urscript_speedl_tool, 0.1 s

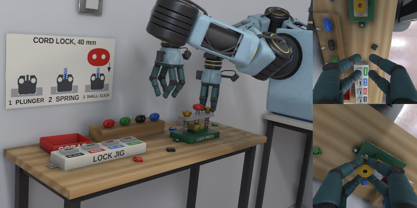R 203 257 1327, 0 100 0, -26 0 -97, 5, tips 19 -10 132, 19 11 131, -19 12 131, -19 -9 132. L 46 190 1152, 0 100 0, 71 0 -71, 14, tips 19 15 131, 19 -15 131, -19 -15 131, -19 15 131. Base. Camera 360, 2 19 98, 100 -9 0

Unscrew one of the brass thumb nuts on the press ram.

speedl(in_tool([0.000, 0.002, 0.004, 0.00, 0.00, 0.00]), a=5) # right
rq_move(255) # right
set_thumb([0.001, 0.044, -0.023]) # right
set_index([0.000, -0.073, -0.030]) # right
set_middle([0.000, -0.059, -0.028]) # right
set_ring([0.000, 0.042, -0.029]) # right
speedl(in_tool([0.000, 0.000, 0.000, 0.00, 0.00, 0.00]), a=5) # left
rq_move(222) # left
set_thumb([0.000, 0.000, 0.000]) # left
set_index([0.000, 0.000, 0.000]) # left
set_middle([0.000, 0.000, 0.000]) # left
set_ring([0.000, 0.000, 0.000]) # left
set_base([0.000, 0.000, 0.00])
